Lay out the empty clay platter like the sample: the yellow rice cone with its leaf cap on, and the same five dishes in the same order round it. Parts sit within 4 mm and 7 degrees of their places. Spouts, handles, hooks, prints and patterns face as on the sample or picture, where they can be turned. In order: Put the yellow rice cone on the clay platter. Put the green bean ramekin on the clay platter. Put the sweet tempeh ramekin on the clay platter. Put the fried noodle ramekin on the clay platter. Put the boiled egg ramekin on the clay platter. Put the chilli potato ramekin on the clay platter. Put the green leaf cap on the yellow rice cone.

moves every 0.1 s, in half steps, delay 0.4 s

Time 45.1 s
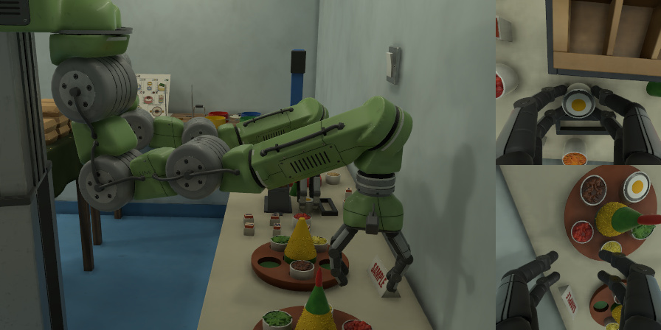C516 R552601436500600500403500524060t518462647i518539646m482539646r482462646e481560457 L546622583500600500500500600034t519525647i518475647m482475647r482526647e471573575

Li500517495r500483495
Lt499489497m500517495
Li500517494m500517494r500482494
L496490502i500518494m500518494
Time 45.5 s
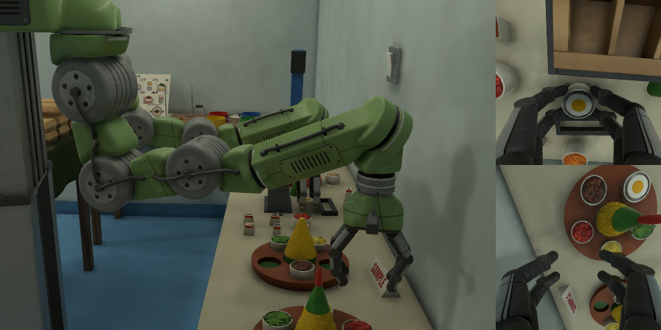C516 R552601436500600500403500524060t518462647i518539646m482539646r482462646e481560457 L546623583500600500500500600031t519524646i518477646m482477646r482524646e470573575

L496472502t500488496r500481494
L496444495500498500500
L491414484500496500500e508458494
L485400465500494500500
L478406442500492500500
L470428417500492500500
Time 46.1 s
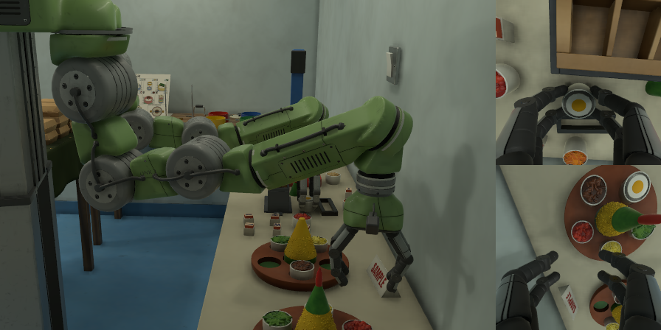C516 R553601436500600500403500524060t518462647i518539646m482539646r482462646e481560457 L546619583500600500500500600031t519524646i518477646m482477646r482524646e471571575

L464450403500492500500
L460468393499492503500
L460476389499492503500
L459480387499492503500
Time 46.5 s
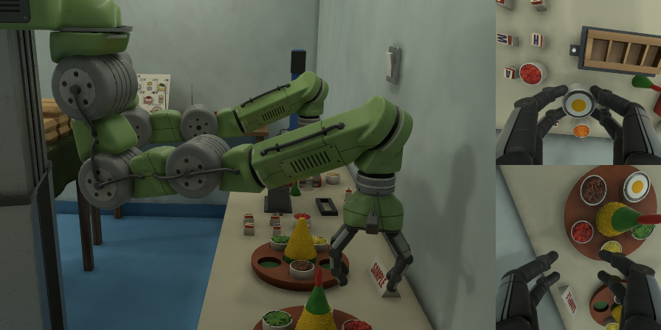C516 R552601436500600500403500524060t518462647i518539646m482539646r482462646e481559458 L543601574501600500495500600031t519524646i518477646m482477646r482524646e468561570

L459484387498492501500
L458484390498492501500
L458484390498492501500
L458488390498492501500e489486457
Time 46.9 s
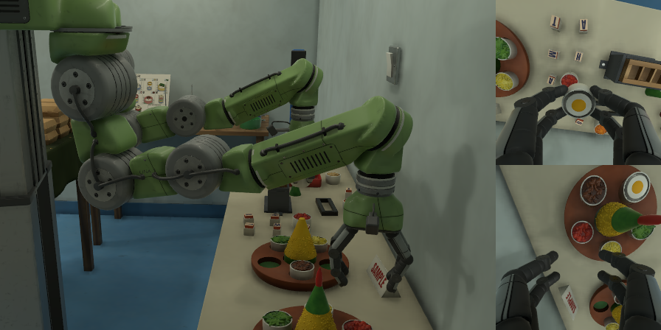C516 R552601436500600500403500524060t518462647i518539646m482539646r482462646e481559458 L536594552501600501489499599031t519524646i518477646m482477646r482524646e462555561

L460494389498492501500e492496456
L461504391498492501500e493502453
L461516391498492501500e493506453
L461534397498492501500
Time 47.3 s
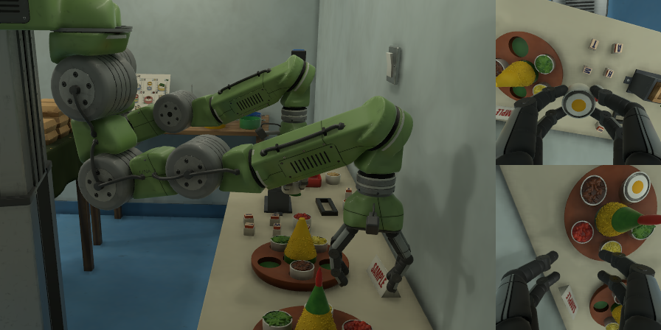C516 R552601436500600500403500524060t518462647i518539646m482539646r482462646e481559458 L528591529500600500484500599031t519524646i518477646m482477646r482524646e458552552

L464556409498492501500
L473572429497492499500
L481588454499494498500
L491580478
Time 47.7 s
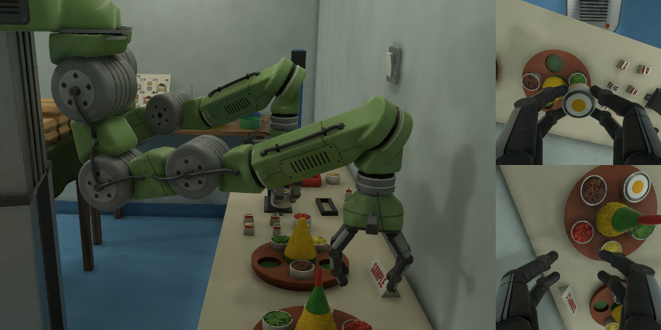C516 R553601436500600500403500524060t518462647i518539646m482539646r482462646e481560458 L520593506500600500478500597031t519524646i518477646m482477646r482524646e456553542

L495558493498498501500
L498532501
hold
L499500503499500498500
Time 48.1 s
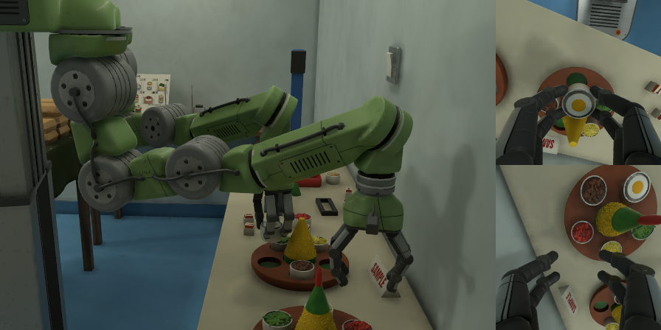C516 R552601436500600500403500524060t518462647i518539646m482539646r482462646e481560458 L515609492500600501473499596031t519524646i518477646m482477646r482524646e455562537

hold
hold
L497504503
L495510504
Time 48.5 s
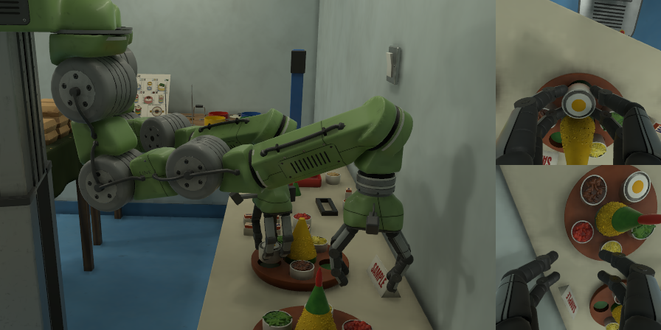C516 R553601436500600500403500524060t518462647i518539646m482539646r482462646e481560458 L515615492499600500472500596031t519524646i518477646m482477646r482524646e454564538

L495518504
L497520503
L497520503
L498514501
